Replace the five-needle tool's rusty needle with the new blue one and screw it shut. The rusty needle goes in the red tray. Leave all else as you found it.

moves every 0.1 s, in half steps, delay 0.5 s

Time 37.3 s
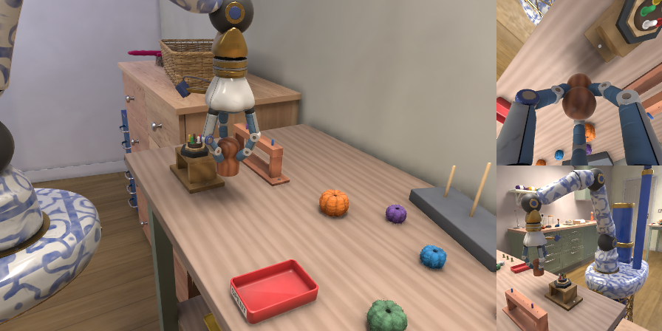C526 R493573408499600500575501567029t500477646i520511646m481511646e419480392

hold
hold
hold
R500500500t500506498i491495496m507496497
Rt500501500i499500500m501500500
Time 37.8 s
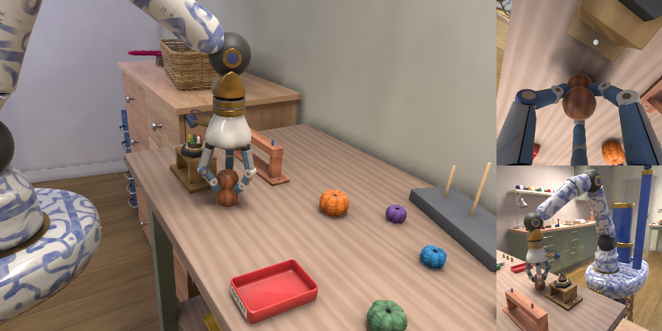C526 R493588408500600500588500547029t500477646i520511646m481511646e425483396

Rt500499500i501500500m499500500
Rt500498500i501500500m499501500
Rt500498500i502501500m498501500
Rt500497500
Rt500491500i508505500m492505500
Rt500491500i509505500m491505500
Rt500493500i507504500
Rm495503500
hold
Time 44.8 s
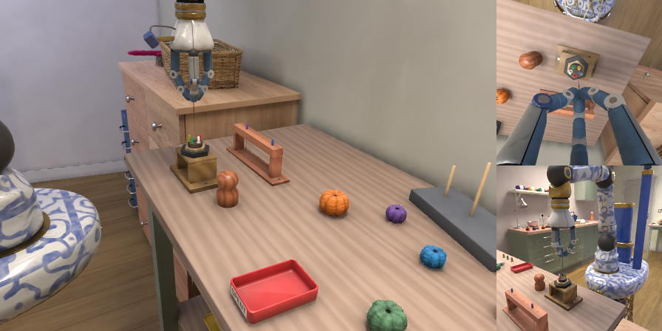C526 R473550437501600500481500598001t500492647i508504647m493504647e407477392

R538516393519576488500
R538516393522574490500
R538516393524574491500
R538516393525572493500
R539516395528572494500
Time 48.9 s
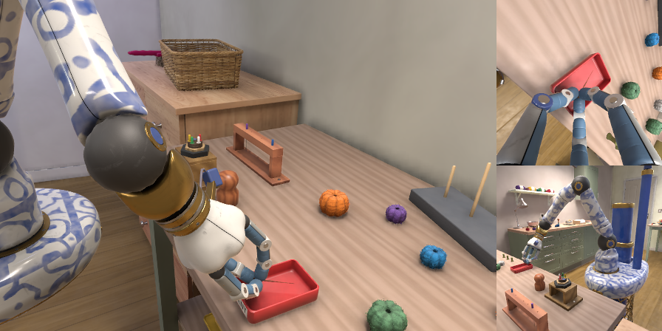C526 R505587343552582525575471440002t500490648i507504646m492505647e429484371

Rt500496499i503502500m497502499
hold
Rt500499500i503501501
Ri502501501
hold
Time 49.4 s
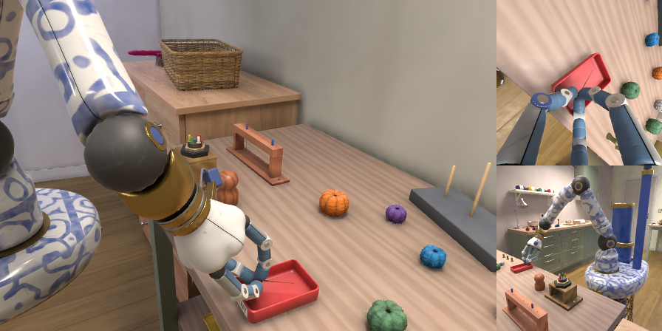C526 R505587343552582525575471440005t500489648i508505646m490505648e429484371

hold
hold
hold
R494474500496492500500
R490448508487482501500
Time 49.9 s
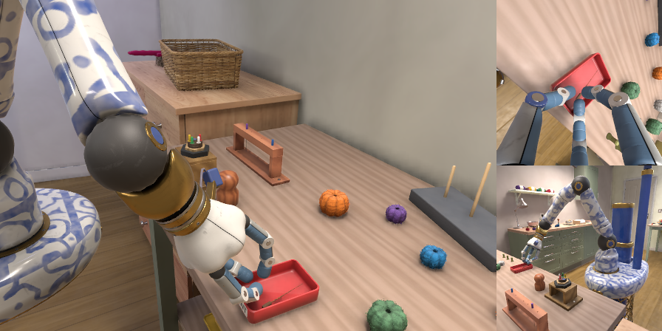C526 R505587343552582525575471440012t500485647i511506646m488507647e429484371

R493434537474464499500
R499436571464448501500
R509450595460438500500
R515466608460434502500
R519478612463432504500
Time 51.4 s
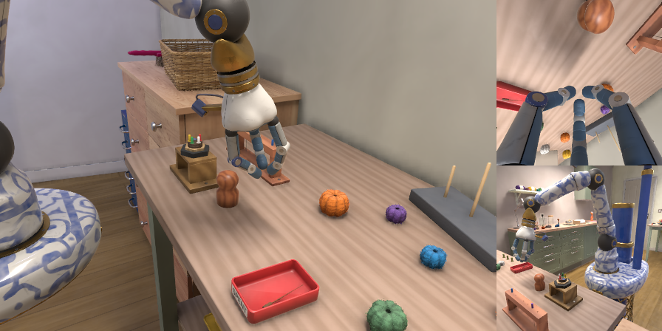C526 R509567391526596512575472560012t500486647i512507647m487507647e417479387

R517494607490430512500
R514510582494444511500
R511522556497462508500
R504518528500482504500
R502506510501494502500
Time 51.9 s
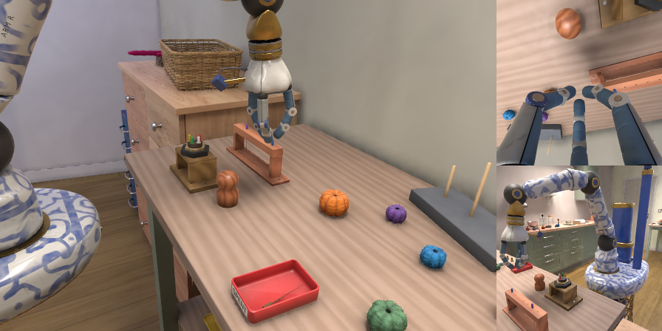C526 R514562420510599504522494597012t500486647i512507647m487507647e430486399

R500500500
hold
R500502500
R502514499
R501528497
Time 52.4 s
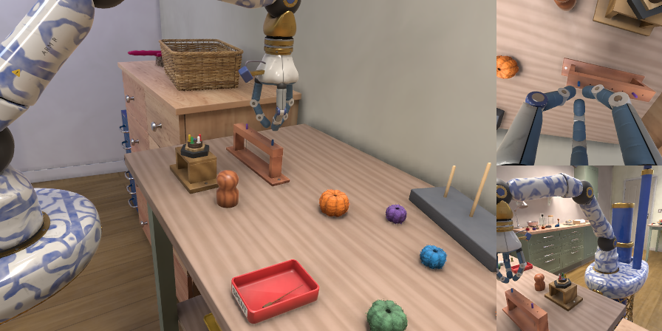C526 R517565439500600500479500598012t500486647i512507647m487507647e442497408

R501536497
R501534497
R500528500
R500518500
R500510500
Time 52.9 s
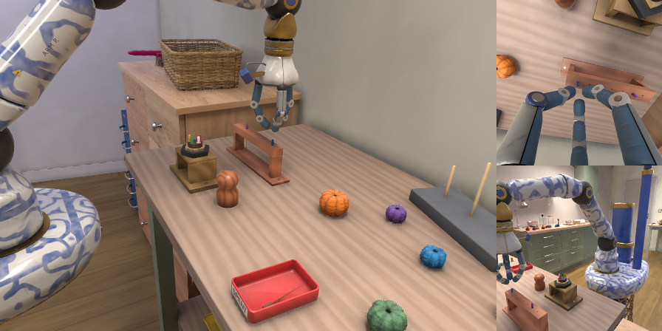C526 R517566439500600500478500598012t500486647i512507647m487507647e443497408

hold
hold
hold
Rt500505500i496497500m504497500
hold
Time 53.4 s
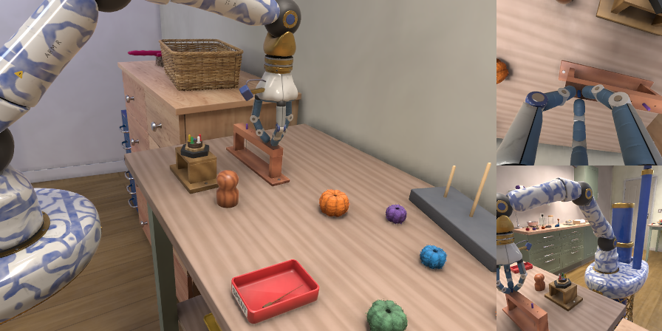C526 R517574439500600500478500598012t500486647i512507647m487507647e443498409

Rt500505500i495497500m504497500
Rt500505500i495497500m505497500
Rt500505500i495497500m505498500
Rt500503498i496498497m504498497
R500500500t500504497i493497495m506497495
hold
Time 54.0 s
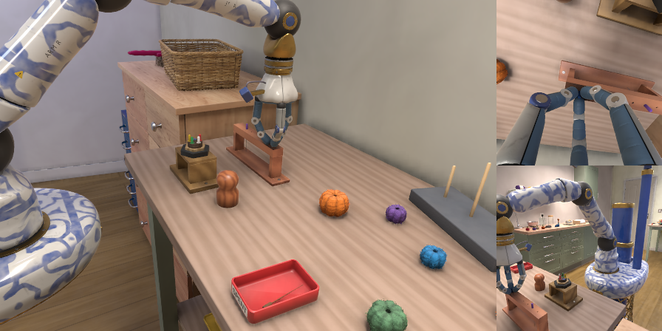C526 R517574439500600500478500598005t500490647i509505647m490505647e444498409

R500494500i494497496
R500484500
R500472500
R500458500
R500444500
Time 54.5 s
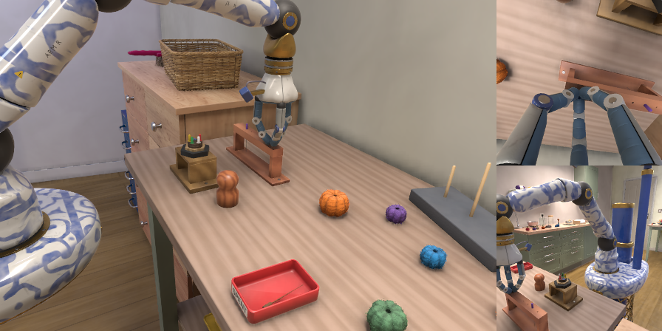C526 R517574439500600500478500598001t500492647i507504647m492505646e443498409

R500436500
R500436500
R500440500
R500456500
hold
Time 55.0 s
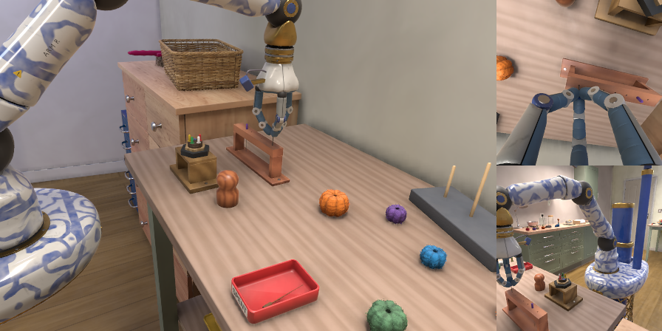C526 R517567439500600500478500598001t500492646i507504646m492505646e443497408

R500496500
hold
hold
R485490499
R465482498
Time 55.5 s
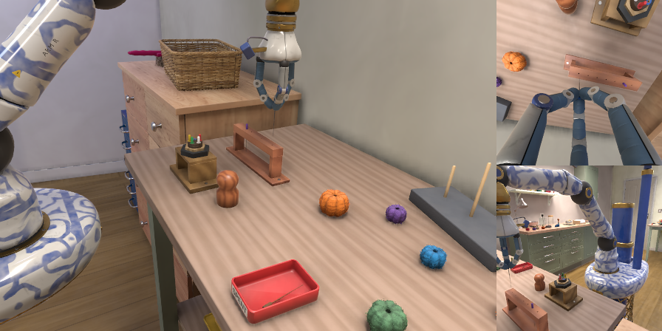C526 R517553439500600500478500598001t500492646i507504646m492505646e443497408

R435482497
R411488498
R395488499
R390488497
R389488495
R392492496
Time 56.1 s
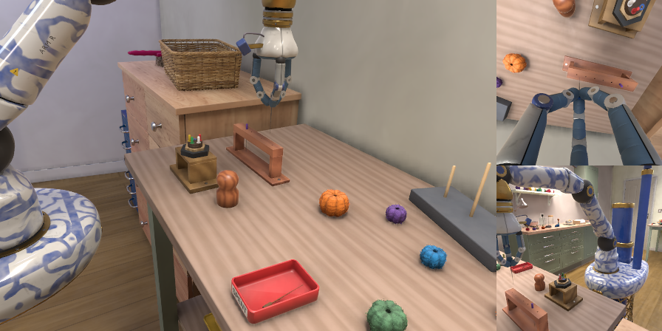C526 R514551439500600500478500598001t500492646i507504646m492505646e440494407

R408504499
R433520498
R463528499
R487528501
R500518500
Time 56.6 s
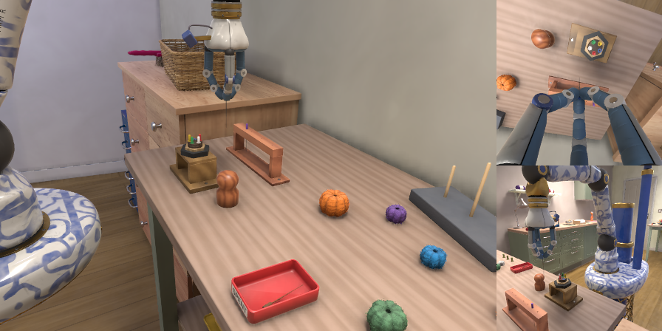C526 R487548438501600501478500598001t500492646i507504646m492505646e417480398

hold
Rm505497498
hold
hold
R500502500
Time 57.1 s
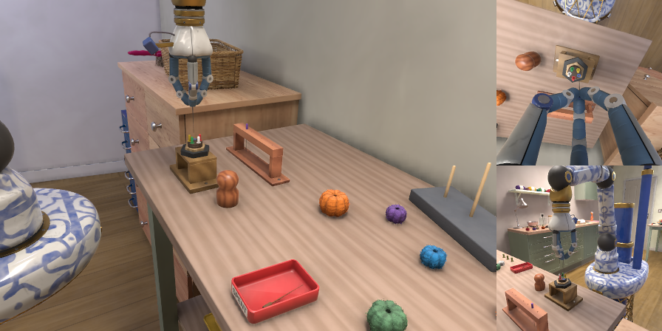C526 R472553438500600500478500598001t500492646i507504646m492505646e406477393

R500506500
R500510500
R500512500
R500522500
R500532500
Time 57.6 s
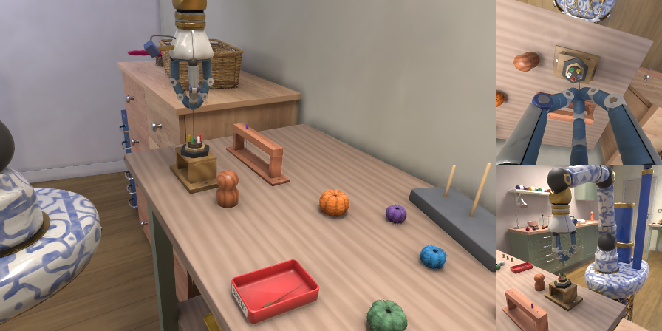C526 R472554438500600500478500598001t500492646i507504646m492504647e407477393

R501542502
R501546502i495498498m507498497
R500544500i497500499
R500542500
R501534502
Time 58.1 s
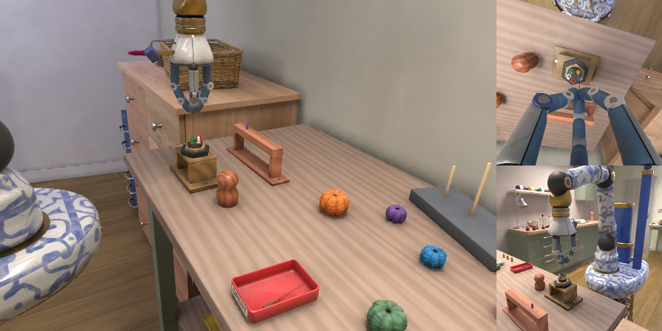C526 R472557438500600500478500598001t500492646i507504646m491504647e407477393

R501522502499500498500m504496497
R500512500
hold
hold
R500500500t500504498i499497499m502497498
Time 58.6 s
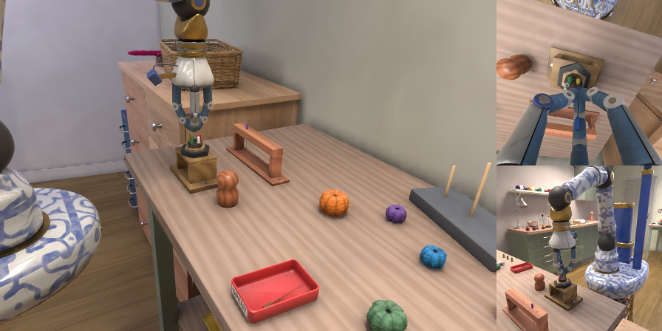C526 R473568438499600500478500598000t500493646i505503645m493505646e410478395

Rt500503499i499498500m502498499
Rt500501500i500499500m501499500
Rt500499500i500501500m500501500
Rt500499500i501501500m499501500
Rt500498500i502501500
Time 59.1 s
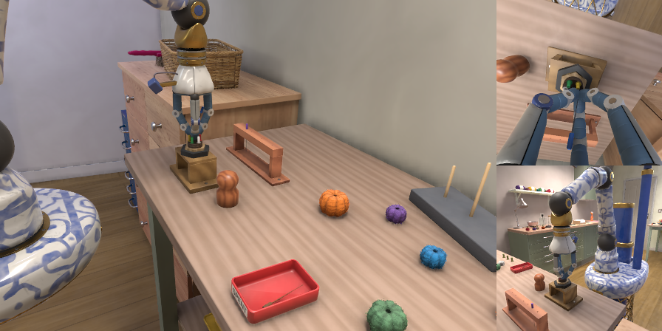C526 R473571438500600500478500598000t500492646i504504645m494504645e411478396

Rt500498500i502501500m498501500
hold
Rt500498500i503501500
R500498500m499500500
R500488500i503501501m498500500
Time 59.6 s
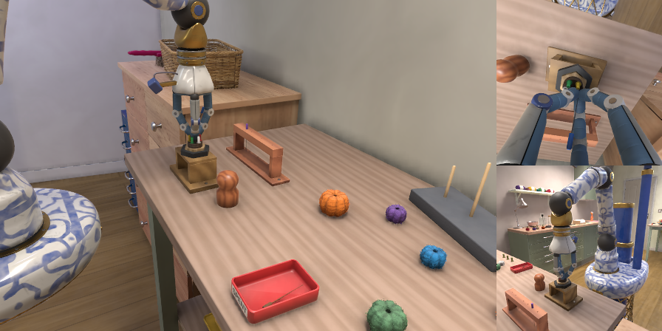C526 R473571438500600500478500598000t500491646i505504646m493505646e411478396

R500474500t500499500
R500460500
R500452500
R500466500i501500500
hold
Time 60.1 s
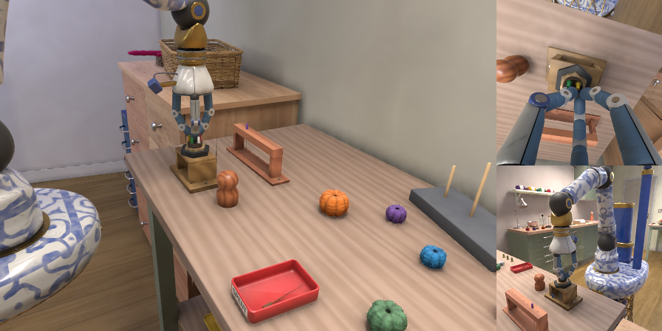C526 R473571438500600500478500598005t500488647i508506646m491506646e411478396

hold
hold
R514488520
R530472544
R541462563
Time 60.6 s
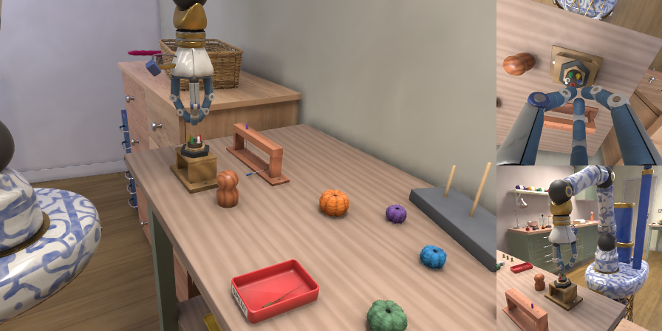C526 R473562438500600500478500598008t500488647i510506646m489506646e408477394

R546456570
R545460566
R536468555
R520482531
R507492512
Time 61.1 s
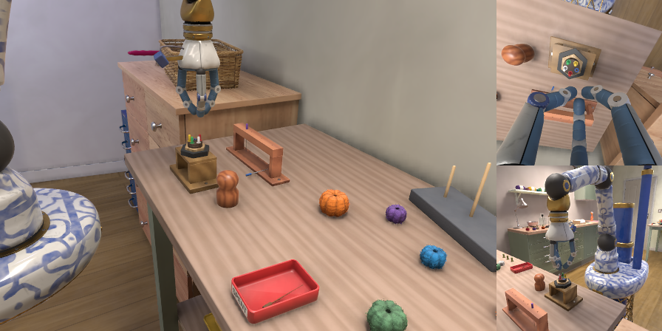C526 R477558444500600500478500598008t500488647i511506646m489506646e411479397

hold
hold
Rt500499500m499501500
Rt500490504i509505504m491505504
Rt500468507i528516507m472517507
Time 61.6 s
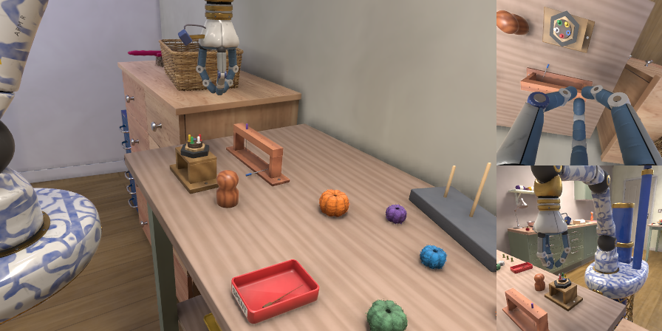C526 R485550457500600500478501598008t500488646i511506646m489506646e422484407

Rt500447504i548527504m453527504
Rt500445497i551529497m450529497
Rt500461493i536521493m463521493
Rt500479494
hold
hold
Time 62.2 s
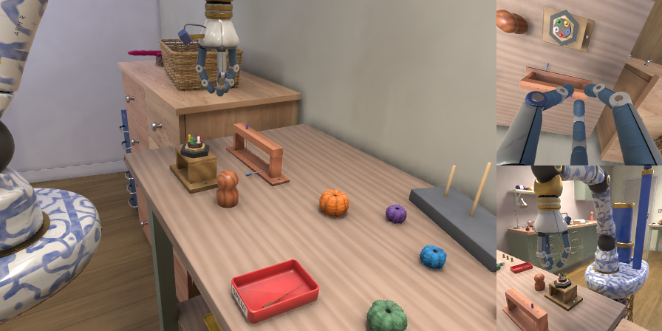C526 R485550457500600500478500598030t500476651i520511650m480511650e422484407

Rt500501500m501500500
R501500497500502500500t500514500i495497500m506497500
R501502497500504500500i490494500m511494500
R502502495502508499500t500511500i490494500m510494500
R503502492502514499500t500506500i491495500m510494500
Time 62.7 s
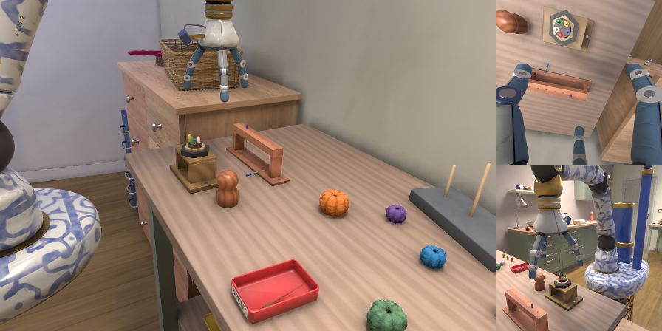C526 R485550457500600500478500598142t500418647i570540647m430540647e422484407

R506502489501518497500t500505500i491495500m510494500
R508504486501520497500t500505500i491495500m510494500
R509506484503524497500t500505500i491495500m510494500
R509506484503528497500t500506500i491495500m510494500
R511506483503530497500t500507500i491495500m510494500
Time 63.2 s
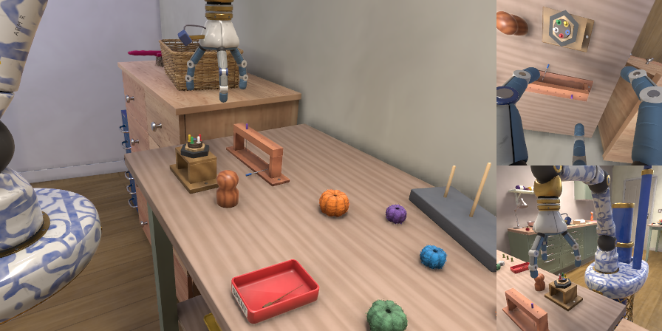C526 R485551457500600500481500598124t500431647i561535647m439535647e422484407

R510508481503532497500t500508500i490494500m510494498
R511510479504534494500t500508499i490494497m510494493
R511510479504534494500t500509500i490494493m510494490
R511508479505536496500t500508500i490494489m511494488
R513510478506536498500t500510496i490494488m510494492
